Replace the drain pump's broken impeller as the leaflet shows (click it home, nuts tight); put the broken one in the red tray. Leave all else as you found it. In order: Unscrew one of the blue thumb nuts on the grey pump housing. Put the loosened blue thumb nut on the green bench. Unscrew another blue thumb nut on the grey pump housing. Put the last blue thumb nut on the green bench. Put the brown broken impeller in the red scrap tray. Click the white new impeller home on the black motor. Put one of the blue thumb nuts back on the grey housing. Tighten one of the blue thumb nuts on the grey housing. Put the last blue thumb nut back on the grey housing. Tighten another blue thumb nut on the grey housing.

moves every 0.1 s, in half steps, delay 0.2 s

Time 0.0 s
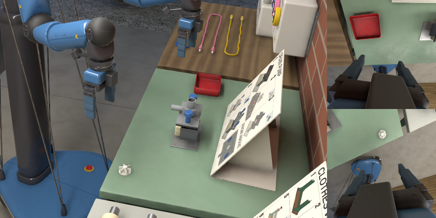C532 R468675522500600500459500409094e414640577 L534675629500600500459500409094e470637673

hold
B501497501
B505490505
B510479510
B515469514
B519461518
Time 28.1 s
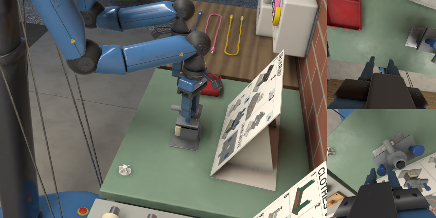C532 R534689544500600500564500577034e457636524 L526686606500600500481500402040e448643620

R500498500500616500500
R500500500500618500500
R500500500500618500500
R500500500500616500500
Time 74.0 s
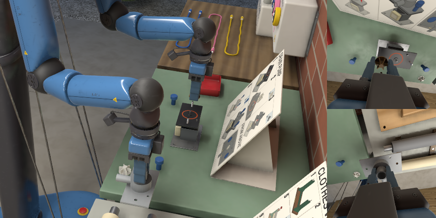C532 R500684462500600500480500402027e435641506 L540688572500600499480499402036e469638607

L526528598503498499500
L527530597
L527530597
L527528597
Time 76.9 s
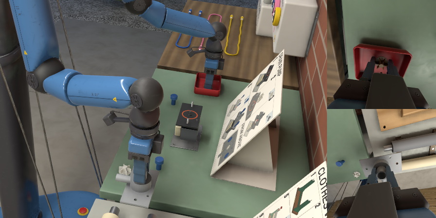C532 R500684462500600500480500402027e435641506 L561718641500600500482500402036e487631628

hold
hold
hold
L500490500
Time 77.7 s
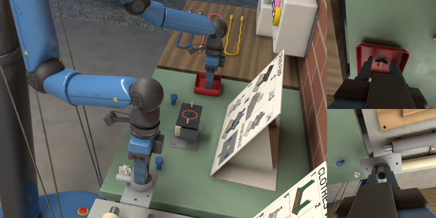C532 R500684462500600500480500402027e435641506 L561714641500600500482500402050e486631628

L474464454500494500500
L462472432500490500500
L455476416499488502500
L450478409499488502500
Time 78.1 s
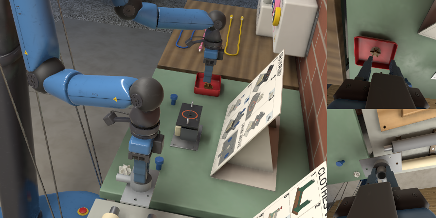C532 R500684462500600500480500402027e435641506 L557704633501600500485500401050e479635625

L449478408500488500500
L449478408500488500500
L450478409499488502500
L450478409499488502500
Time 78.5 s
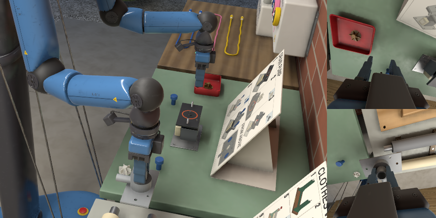C532 R500684462500600500480500402027e435641506 L546699613501600501494501400050e468639620

L450478406497488501500
L450482406497488501500
L448488405499488502500
L450494406500488500500
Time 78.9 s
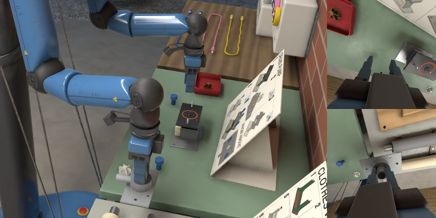C532 R500684462500600500480500402027e435641506 L535694593500600500503500400050e459641616

L450498406500488500500
L448500405499488502500
L448502405497488501500
L450504406497488501500
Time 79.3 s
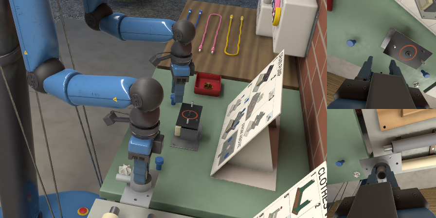C532 R500684462500600500480500402027e435641506 L524693572500600501513501401050e456641613

L450508406499488502500
L452520407499488502500
L452532407498488499500
L452540410498488499500
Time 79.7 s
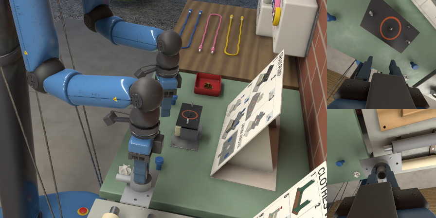C532 R500684462500600500480500402027e435641506 L513694551500600501522501402050e456641608

L453542412499488502500
L454542415499488502500
L457540417497488501500
L463534430498490499500
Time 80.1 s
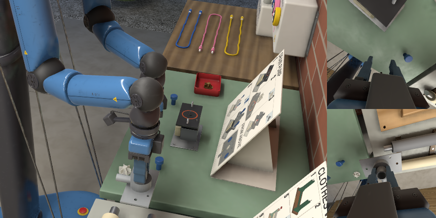C532 R500684462500600500480500402027e435641506 L502703532500600501531501405050e458639599

L473524448498492499500
L484514469
L493506489
L498502499
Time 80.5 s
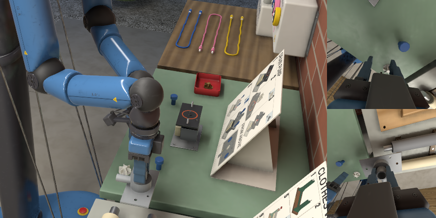C532 R500684462500600500480500402027e435641506 L495710518501600500537500407050e459635588

hold
hold
B500498495
B499494482
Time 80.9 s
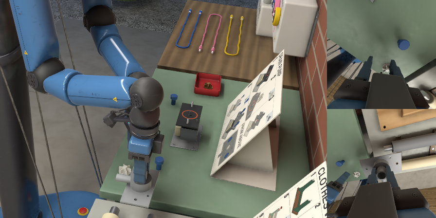C532 R500684462500600500480500402027e435641506 L495710517500600500537500407050e459635587

B497491470
B497490469
B498493480
hold
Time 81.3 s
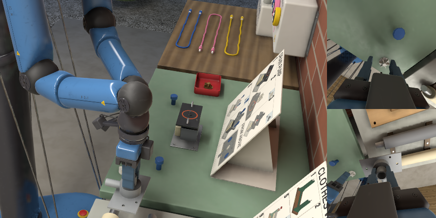C532 R494684456500600500475500403027e431641503 L491710512500600499533499405050e459635583

hold
hold
R503498507499500502500
hold
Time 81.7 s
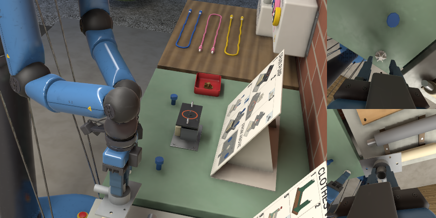C532 R488684451501600500472501404027e427641501 L488710506501600500529500404050e458635579

hold
hold
hold
hold
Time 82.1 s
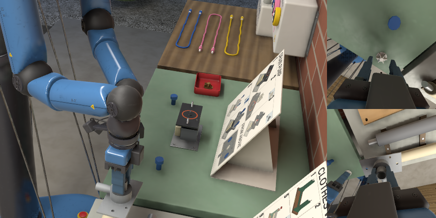C532 R488684451500600500472500404027e428641501 L488710507500600500529500404050e459635580

L502502504
L501516503
L498530499
L498534496
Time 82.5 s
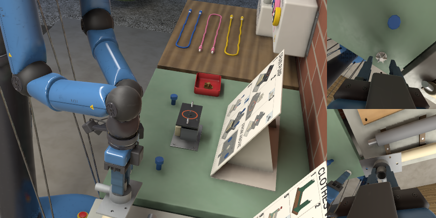C532 R488684452500600500472500404027e428641501 L488711507500600500529500404050e459635579

L498532496
L499520502
L501508503
hold
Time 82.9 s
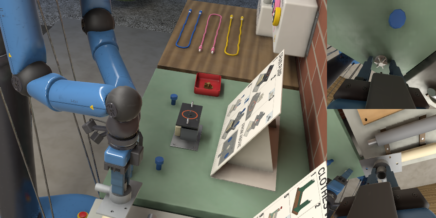C532 R488684451500600500472500404027e428641501 L488718506500600500529500404050e460633577

hold
hold
hold
hold
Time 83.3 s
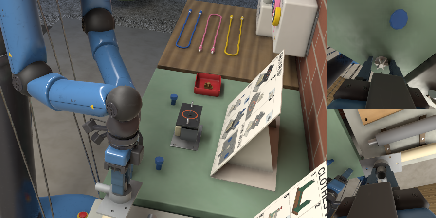C532 R488684452500600500472500404027e428641501 L488719507500600500529500404050e460633577

hold
L500498500500500500460
L500498500500500500460
L500500500500500500460
hold
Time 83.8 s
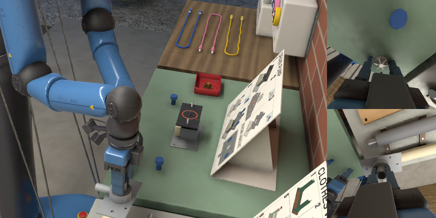C532 R488684451500600500472500404027e428641501 L488719507500600500529500404050e460633577

hold
L500498500500500500461
hold
L499500502
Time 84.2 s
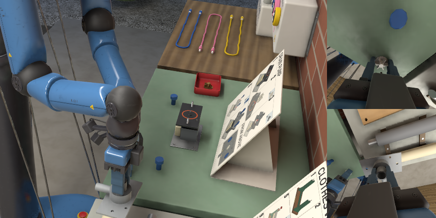C532 R488684451500600500472500404027e428641501 L488719507500600500529500404036e460633577

L499492502
L502474504
L514462516500502500500
L530454532500504500500
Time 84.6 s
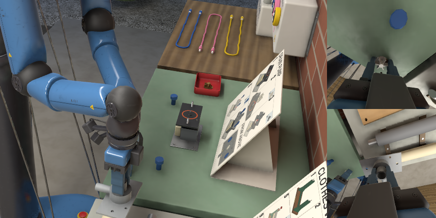C532 R488684451500600500472500404027e428641501 L488718507500600500529500404036e459634577

L545452549500506500500
L557452561500508500500
L562454566502508501500
L566454569503510499500
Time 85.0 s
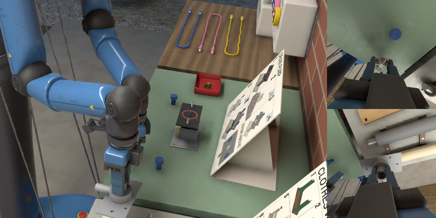C532 R488684451500600500472500404027e428641501 L494708513500600499526499404036e459637585

L566454569501510498500
L564456568500508500500
L566458569502508501500
L568460570503510499500
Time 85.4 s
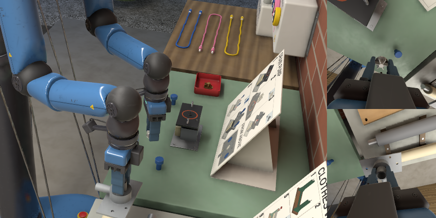C532 R488684451500600500472500404027e428641501 L508698528500600499519499402036e460639593

L569466571501510498500
L570478573501508498500
L564488568503508499500
L554496557502506501500
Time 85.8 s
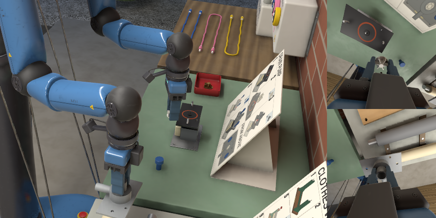C532 R488684451500600500472500404027e428641501 L523689543500600499512499401036e464639597

L537508539500504500500
L521522520
L509524508501502498500
L503512502
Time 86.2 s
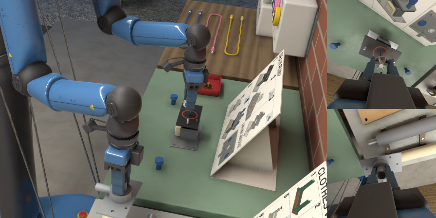C532 R488684451500600500472500404027e428641501 L535688556500600499508499400036e468638599

L500504500
hold
hold
hold
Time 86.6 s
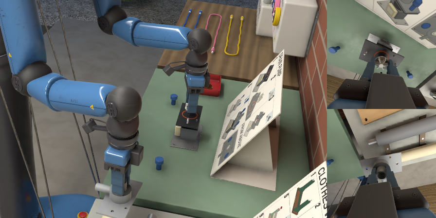C532 R488684451500600500472500404027e428641501 L536692557500600500507500400036e468638600

L498502499
L498508499
L497512501
L499514502
L500510500
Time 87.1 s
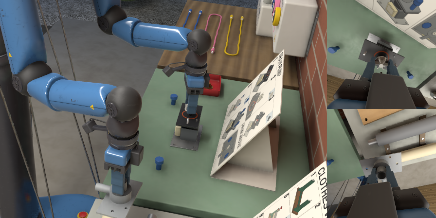C532 R488684451500600500472500404027e428641501 L536693557500600500507500400036e468638600

hold
hold
hold
hold
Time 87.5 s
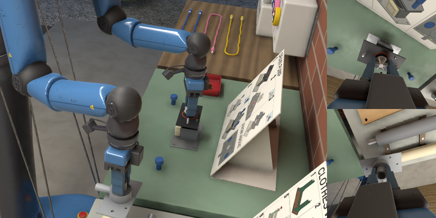C532 R488684451500600500472500404027e428641501 L536695557501600500507500400036e468639600

hold
L497498501
hold
L498498499
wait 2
L497508501
L497516501
L497518501
L497516501
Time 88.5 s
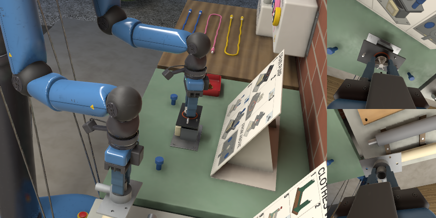C532 R488684451500600500472500404027e428641501 L536695557501600500507500400036e468639600

L497520501
L497526501
hold
hold
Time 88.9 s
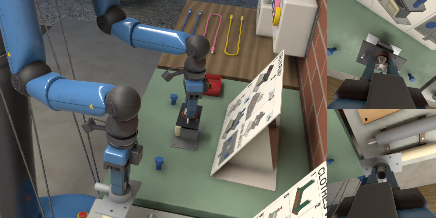C532 R488684452500600500472500404027e428641501 L536697557501600499507499400036e468638600

L497514501
L497504501
L497498501
L496492500
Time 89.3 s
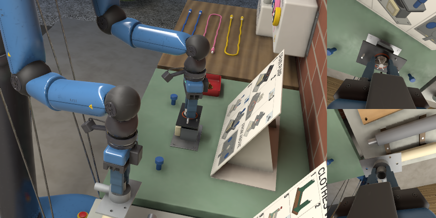C532 R488684452500600500472500404027e428641501 L536697557501600500507500400036e468638600

L496490500
hold
hold
L498490499500500500510
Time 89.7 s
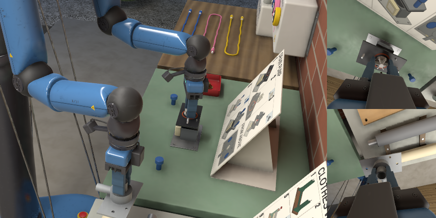C532 R489684451500600500472500404027e428642501 L536697557501600500507500400036e468639600

hold
hold
hold
L497492501
hold
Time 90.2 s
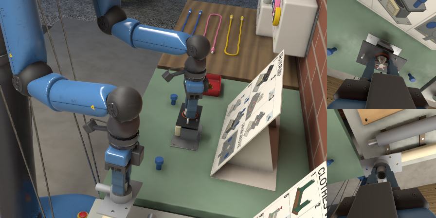C532 R489684451500600500472500404027e428641501 L536697557501600500507500400041e468639600

R504500509 L500490500
R511498523 L500472500
R521496546 L499462506500498500500
R530494570500498500500 L497464517500496500500
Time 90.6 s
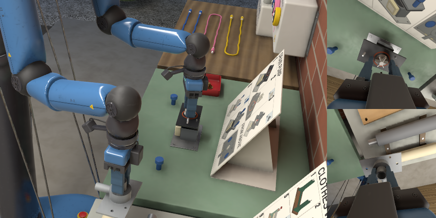C532 R488684452500600500472500404027e427641501 L536695557501600500507500400046e468639600

R537492586 L493476538499490502500
R540492592501498498500 L486492564499482502500
R542492596 L480506586502476501500
R542492596502498501500 L478516597502472501500
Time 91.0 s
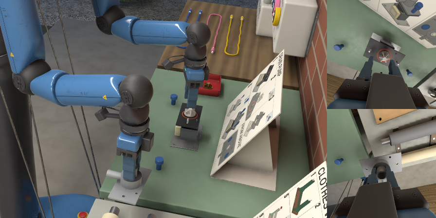C532 R495683466500600500473500404027e427642504 L535687561501600499511499401046e466639602

R543492594502496501500 L479528600500470500500
R544494593 L478542597501470498500
R543494594501498498500 L478552592501470498500
R543492594 L482556587500472500500
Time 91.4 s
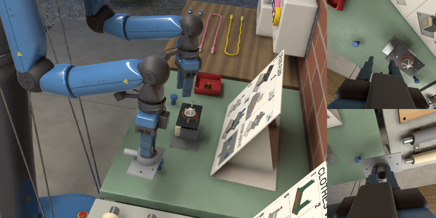C532 R504682487500600500475499403027e429642507 L530691582500600499531499405046e456642610

R545492595503498499500 L484552575502476501500
R545492595 L488540558503480499500
R545492595500498500500 L491526537503486499500
R543492594500496500500 L498510515
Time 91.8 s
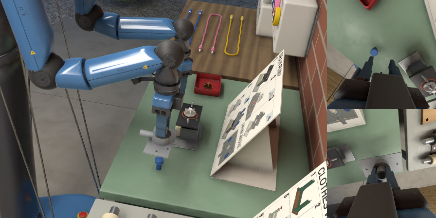C532 R514680508500600500476500403027e436640510 L526703601500600499551499414046e447643614

R543492594 L500502504500500500500
R543492594503498499500
R543492594 L498500499
R544492593501498498500
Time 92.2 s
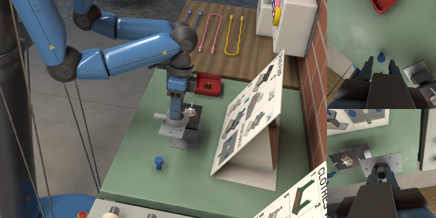C532 R523679530500600499478499402027e447637516 L525706606500600500556500417046e446643614

R539494582
R529498567501498498500
R521508546
R512520526
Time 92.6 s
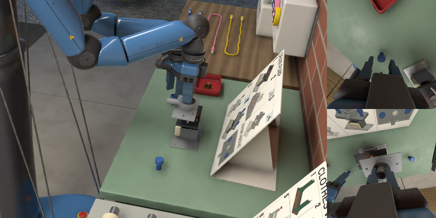C532 R533678550500600500479500402027e458631525 L525706606500600500556500417046e446643614

R504522512
R502512501
R501504498
hold
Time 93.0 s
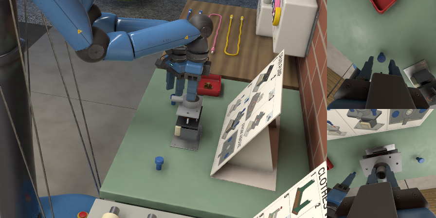C532 R536681557500600500480500402027e461629528 L525706606500600500556500417046e446643614

hold
hold
R498504499
R499508497500498500500
R501512498
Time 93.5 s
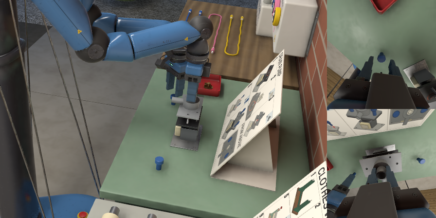C532 R536682557500600500480500402027e461629528 L525706606500600500556500417046e446643614

R500514500
R500508500
hold
hold
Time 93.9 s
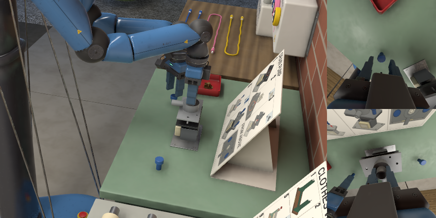C532 R536685557500600500481500402027e461629528 L525706606500600500556500417046e446643614

hold
hold
R500508500 L500510500500500500497
R500516500 L502520501
R500518500 L502522501
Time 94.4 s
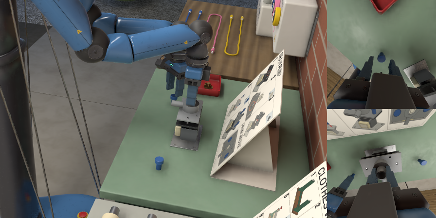C532 R536685557500600500481500402027e461629528 L525706606500600500556500417046e446643614

R500516500 L502520501
L500514500
hold
R498500499 L500500500
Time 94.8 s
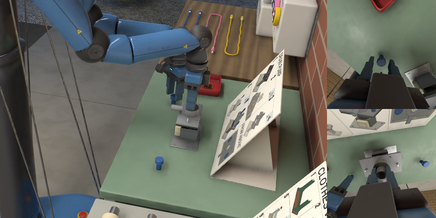C532 R536689557500600500481500402027e461629528 L526711606500600500556500417043e446643614

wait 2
R500500500500500500517 L500500500500500500460
L498500499500500500460
L498500499500500500460
L500498500500500500461
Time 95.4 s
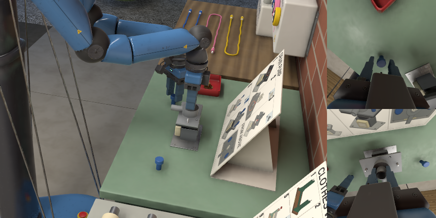C532 R536689557500600500481500402027e461629528 L526712606500600500556500417043e446643614

hold
hold
R500490500
R498474499
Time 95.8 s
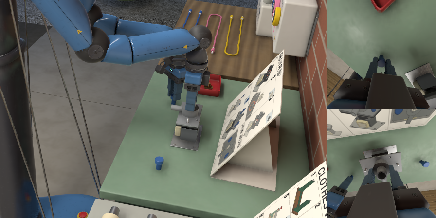C532 R536689557500600500481500402044e461629528 L525712606500600500556500417024e446643614

R497462498
R496458495499498502500
R491466480499490502500 L498492499500498500500
R481482462500480500500 L500476496500494500500
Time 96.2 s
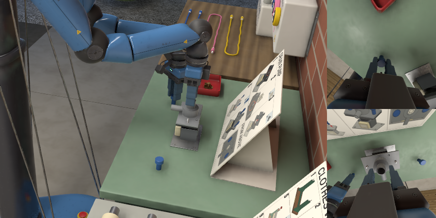C532 R536683556500600500481500402044e461629528 L526712606500600500556500417024e446643614

R467504442500470500500 L504464486500480500500
R461524427500460500500 L511456471500456500500
R457540422500456500500 L514450457500436500500
R458550423499456502500 L517450449500422500500
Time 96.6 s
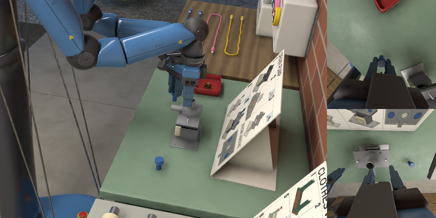C532 R531681547500600500500500400044e456632524 L526706604500600500566500424024e446643614

R461556427499454502500 L519452446500414500500
R462558428500454500500 L522452445500412500500
R461558429500456500500 L522450445499410502500
R463556430498456499500 L520452444497410501500
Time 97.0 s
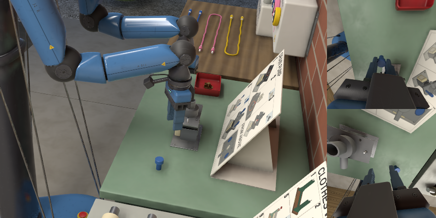C532 R521692529500600501534501406044e444638516 L530695592501600501597500476024e452643613

R467548440498462499500 L519456442498412499500
R474536454500472500500 L521460440500414500500
R483522471500482500500 L520468444500422500500
R494510487 L518478455500436500500
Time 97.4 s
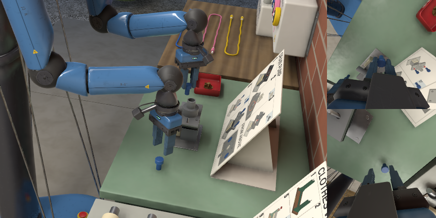C532 R514704515500600501561501421044e435641512 L535684579500600500591499542024e460641609

R499502497498498499500 L512494470500454500500
L506514483500472500500
L502518492498486499500
L502510497
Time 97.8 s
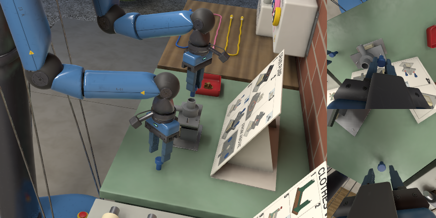C532 R512706512500600500566500424044e433641511 L538682570500600501564499576024e467639604

L500504500
hold
hold
hold
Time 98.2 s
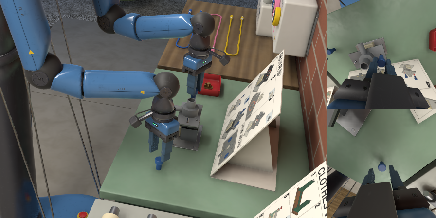C532 R512706513500600500565500424044e432641511 L539684570500600500561500579024e468639604

L500502500
L498506499
L498512499
L500514500
hold
